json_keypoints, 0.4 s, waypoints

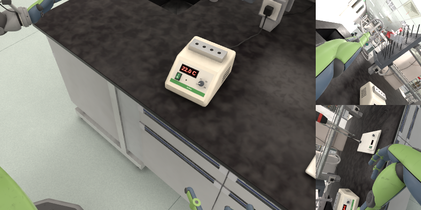R 444 -500 314, 77 61 -18, 51 -76 -40, 101, tips 15 -28 141, 19 110 144, 4 66 132. L 647 225 323, 52 -85 -10, -85 -52 -9, 31, tips 63 -122 85, 27 -163 112, 4 -174 119. Camera 214 -543 885, 45 41 -79, 67 -74 0
{"right": {"points": [351.5, -573.8, 336.2, 412.8, -454.3, 338.3, 474.7, -546.1, 290.3], "thumb": [15.1, -27.6, 140.9], "index": [19.1, 110.3, 143.8], "middle": [4.0, 65.7, 132.2]}, "left": {"points": [584.2, 326.8, 335.4, 625.2, 212.0, 320.8, 668.8, 238.4, 325.4], "thumb": [62.7, -122.2, 84.7], "index": [27.1, -162.5, 112.2], "middle": [4.3, -174.2, 118.8]}}

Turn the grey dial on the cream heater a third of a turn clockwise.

{"right": {"points": [351.4, -573.8, 336.1, 416.8, -460.4, 335.1, 470.6, -540.2, 293.6], "thumb": [15.1, -27.7, 140.8], "index": [15.0, 110.2, 143.8], "middle": [6.4, 33.0, 82.6]}, "left": {"points": [584.6, 326.8, 335.3, 625.5, 212.0, 320.8, 669.1, 238.4, 325.5], "thumb": [62.7, -122.2, 84.6], "index": [27.2, -162.1, 112.6], "middle": [4.3, -174.2, 118.9]}}
